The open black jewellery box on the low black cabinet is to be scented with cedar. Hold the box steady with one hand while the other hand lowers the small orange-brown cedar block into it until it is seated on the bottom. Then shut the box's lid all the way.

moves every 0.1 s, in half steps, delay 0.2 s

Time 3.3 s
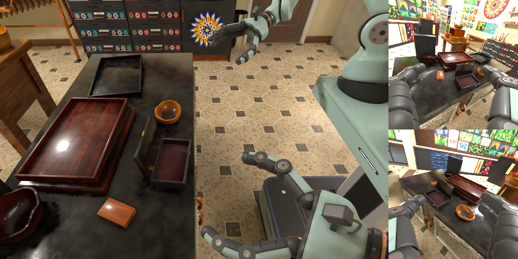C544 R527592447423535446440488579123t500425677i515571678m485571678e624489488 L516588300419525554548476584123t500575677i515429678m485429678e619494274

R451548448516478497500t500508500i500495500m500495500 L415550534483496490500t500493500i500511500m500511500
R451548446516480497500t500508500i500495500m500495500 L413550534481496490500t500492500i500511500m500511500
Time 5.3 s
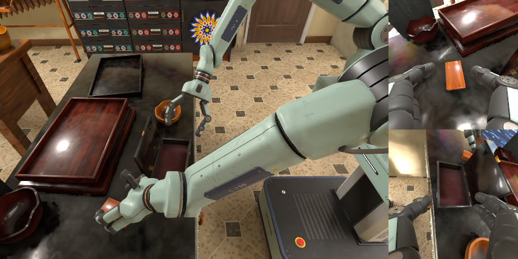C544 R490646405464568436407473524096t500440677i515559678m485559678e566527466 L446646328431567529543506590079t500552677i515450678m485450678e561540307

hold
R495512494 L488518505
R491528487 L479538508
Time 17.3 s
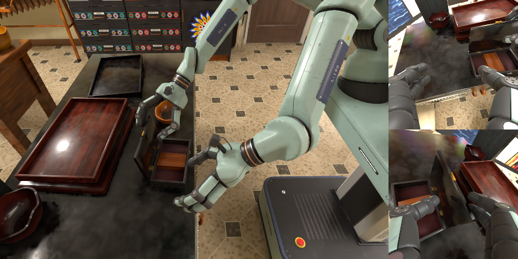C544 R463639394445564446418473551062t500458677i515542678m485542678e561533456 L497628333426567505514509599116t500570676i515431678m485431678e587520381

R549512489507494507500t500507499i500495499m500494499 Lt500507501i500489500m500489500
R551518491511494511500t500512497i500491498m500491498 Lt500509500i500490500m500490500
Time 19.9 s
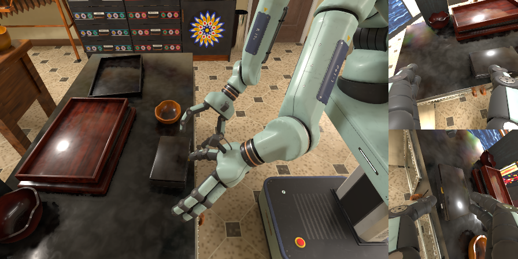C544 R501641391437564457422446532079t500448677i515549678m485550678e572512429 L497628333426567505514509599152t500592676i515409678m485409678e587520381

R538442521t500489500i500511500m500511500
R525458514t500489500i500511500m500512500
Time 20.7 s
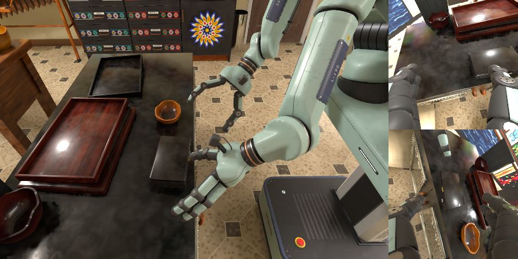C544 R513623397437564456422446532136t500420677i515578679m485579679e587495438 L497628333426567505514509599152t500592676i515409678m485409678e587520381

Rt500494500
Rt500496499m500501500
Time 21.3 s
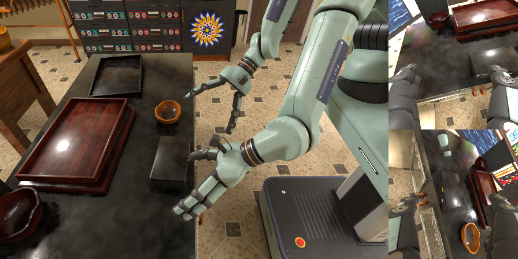C544 R513623397437564456422446532152t500409677i515591678m485590678e587496438 L497628333426567505514509599152t500592676i515409678m485409678e587520381

hold
hold
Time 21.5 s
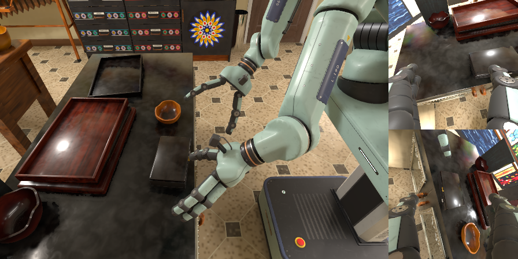C544 R513623397437564456422446532152t500408677i515591678m485590678e587496438 L497628333426567505514509599152t500592676i515409678m485409678e587520381

hold
hold
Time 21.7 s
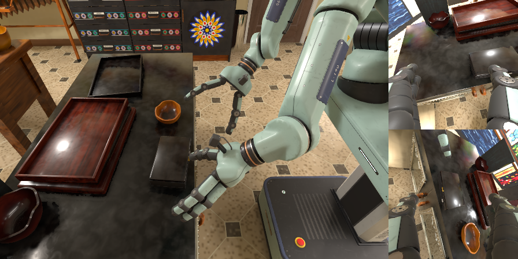C544 R513623397437564456422446532152t500408677i515591678m485590678e587496438 L497628333426567505514509599152t500592676i515409678m485409678e587520381

hold
hold
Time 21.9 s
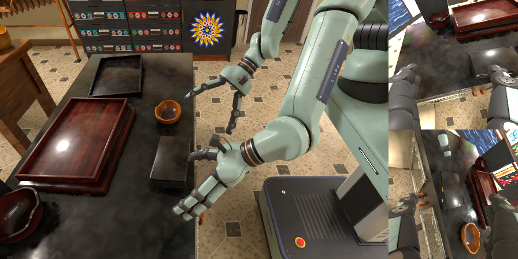C544 R513623397437564456422446532152t500408677i515591678m485590678e587496438 L497628333426567505514509599152t500592676i515409678m485409678e587520381

done
